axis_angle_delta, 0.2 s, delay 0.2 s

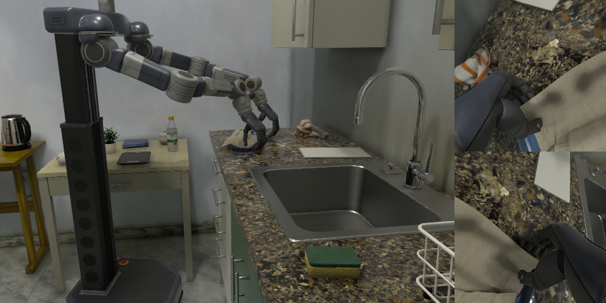R 594 26 935, -22 6 -97, 94 -23 -23, 37, tips 15 21 125, 21 73 126, 4 72 125, -12 73 122, -28 75 109. L 649 238 936, -22 6 -97, -95 23 23, 36, tips 15 -21 124, 21 -72 125, 4 -72 125, -13 -73 122, -28 -74 109. Base. Camera 634 -1478 1334, -9 96 -27, 100 9 -1

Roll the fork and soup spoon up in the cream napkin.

right position: -0.7 0.2 0.7; rotation: 0.27 0.96 0.00 6.4; gripper: 2.6; thumb: 0.0 0.6 0.0; index: 0.0 -0.6 0.0; middle: 0.0 -0.5 0.0; ring: 0.0 -0.5 0.0; little: 0.0 -0.5 0.0
left position: -0.7 -0.1 0.7; rotation: 0.18 0.98 0.00 6.3; gripper: 2.8; thumb: 0.0 -0.4 0.0; index: 0.0 0.4 0.0; middle: 0.0 0.5 0.0; ring: 0.0 0.5 0.0; little: 0.0 0.5 0.0
base: 0.0 0.0 0.0
